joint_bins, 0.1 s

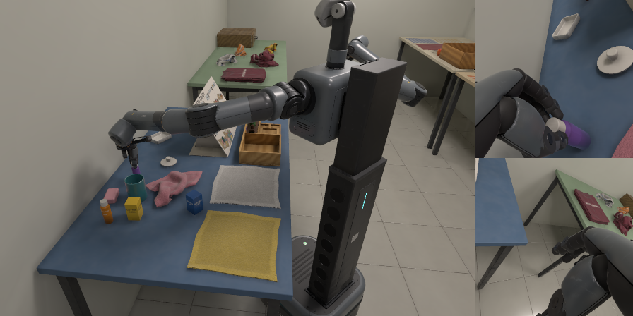R joints -36 58 53 136 76 -81 11, 372 -479 265, 0 0 -100, 100 0 0, 96, tips 17 -13 122, 29 106 123, 6 107 125, -18 107 121. L joints 18 89 -33 73 122 -46 -47, 524 606 93, 0 0 -100, -94 35 0, 15, tips 17 -30 123, 25 -62 124, 6 -62 125, -13 -41 58. Torso joints 660. Base. Camera -599 968 789, 66 -54 -52, -63 -78 -1

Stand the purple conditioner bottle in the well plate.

128 128 128 128 128 128 128 255 128 128 128 128 128 128 128 128 128 128 128 128 128 129 129 129 128 127 129 0 128 128 128 128 128 128 128 128 128 128 128 128 128 128 128 128
